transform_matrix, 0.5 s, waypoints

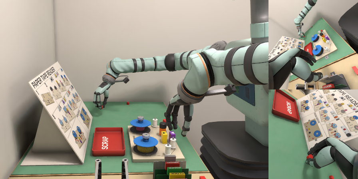R 576 -384 55, 1 -1 -100, 77 64 0, 8, tips 13 27 105, 20 48 106, 6 48 105. L 352 171 172, 0 0 -100, -35 94 0, 33, tips 13 -17 104, 18 -62 105, 3 -62 105. Base. Camera 530 802 438, -9 -97 -25, -100 8 3
right matrix: -0.640 0.768 0.009 0.576 0.768 0.640 -0.006 -0.384 -0.011 0.003 -1.000 0.055; gripper: 0.008; thumb: 0.013 0.027 0.105; index: 0.020 0.048 0.106; middle: 0.006 0.048 0.105
left matrix: -0.938 -0.347 0.004 0.352 -0.347 0.938 -0.001 0.171 -0.003 -0.002 -1.000 0.172; gripper: 0.033; thumb: 0.013 -0.017 0.104; index: 0.018 -0.062 0.105; middle: 0.003 -0.062 0.105
base: 0.000 0.000 0.000

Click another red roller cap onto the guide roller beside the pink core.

right matrix: -0.961 0.277 0.008 0.457 0.278 0.961 0.005 -0.302 -0.006 0.007 -1.000 0.077; gripper: 0.000; thumb: 0.013 0.035 0.102; index: 0.019 0.044 0.104; middle: 0.005 0.044 0.104
left middle: 0.003 -0.063 0.105
